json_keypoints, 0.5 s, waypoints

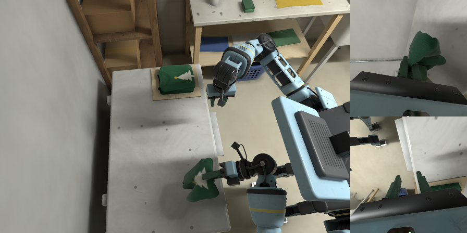R 469 -313 1030, -2 1 -100, 100 1 -2, 41. L 575 18 1071, 89 -1 -46, -46 -1 -89, 7. Base. Camera 684 229 1940, -2 -48 -88, -100 9 -3
{"right": {"points": [470.6, -313.7, 1149.7, 438.0, -313.2, 1030.2, 499.2, -312.5, 1029.2]}, "left": {"points": [469.0, 19.8, 1126.7, 569.0, 18.3, 1059.0, 581.6, 18.6, 1083.1]}, "base": [0.0, 0.0, 0.000]}

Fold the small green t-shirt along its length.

{"right": {"points": [470.7, -313.6, 1149.4, 438.1, -313.1, 1030.0, 499.3, -312.4, 1029.0]}, "left": {"points": [469.1, 19.6, 1126.7, 568.9, 18.2, 1058.6, 581.9, 18.5, 1083.3]}, "base": [0.1, 0.0, 0.000]}
